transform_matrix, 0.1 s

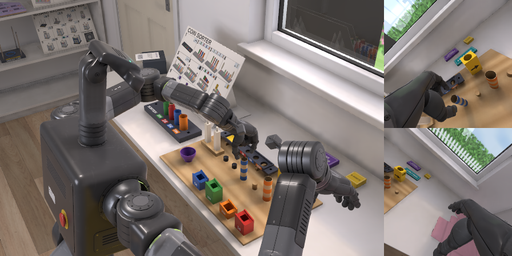R 419 -396 274, 0 0 -100, 100 0 0, 96, tips 15 -12 123, 21 106 124, 4 106 125, -13 107 122, -28 104 102. L 540 37 115, 0 0 -100, -100 0 0, 26, tips 15 -18 124, 15 -75 126, 6 -44 74, -10 -41 66, -21 -39 60. Base. Camera -201 -881 985, 43 72 -55, 85 -53 -3
right matrix: 0.001 1.000 -0.002 0.419 1.000 -0.001 0.001 -0.396 0.001 -0.002 -1.000 0.274; gripper: 0.096; thumb: 0.015 -0.012 0.123; index: 0.021 0.106 0.124; middle: 0.004 0.106 0.125; ring: -0.013 0.107 0.122; little: -0.028 0.104 0.102
left matrix: -0.002 -1.000 0.002 0.540 -1.000 0.002 0.001 0.037 -0.001 -0.002 -1.000 0.115; gripper: 0.026; thumb: 0.015 -0.018 0.124; index: 0.015 -0.075 0.126; middle: 0.006 -0.044 0.074; ring: -0.010 -0.041 0.066; little: -0.021 -0.039 0.060
base: 0.000 0.000 0.000

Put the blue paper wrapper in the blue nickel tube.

right matrix: 0.001 1.000 -0.003 0.419 1.000 -0.001 0.000 -0.396 0.000 -0.003 -1.000 0.274
left matrix: -0.002 -1.000 0.002 0.540 -1.000 0.002 0.001 0.037 -0.001 -0.002 -1.000 0.106; gripper: 0.019; thumb: 0.015 -0.023 0.124; index: 0.015 -0.070 0.126
